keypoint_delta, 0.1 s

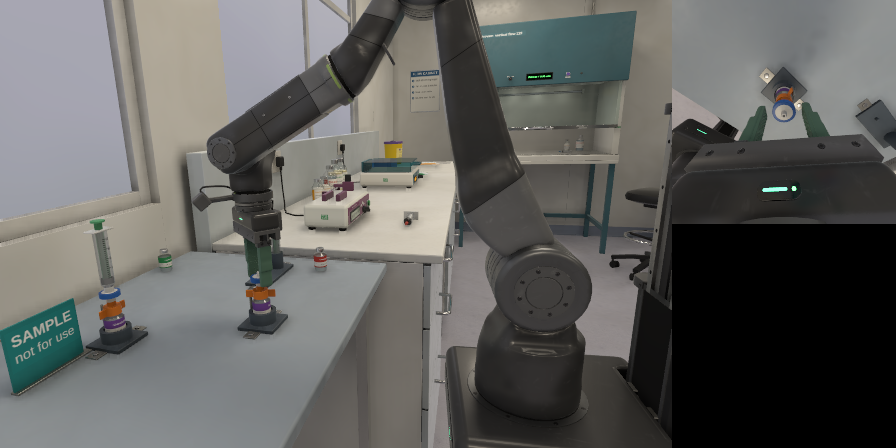R -147 258 715, 0 100 0, -52 0 86, 50. Camera 355, -1 23 97, 100 4 0

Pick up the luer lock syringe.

R501475513497500505498499495
